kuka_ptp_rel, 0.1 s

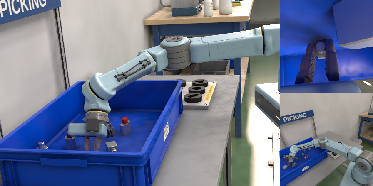R joints 15 92 82 58 133 -61 153, 749 235 26, 15 57 -81, -97 23 -1, 17. Torso joints 518. Base. Camera 652 1331 542, -4 -95 -30, -99 7 -8

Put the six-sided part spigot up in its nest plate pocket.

PTP_REL {A1 0.07, A2 -0.55, A3 -0.07, A4 0.19, A5 0.39, A6 -0.60, A7 0.24}
GRIP(0.1)
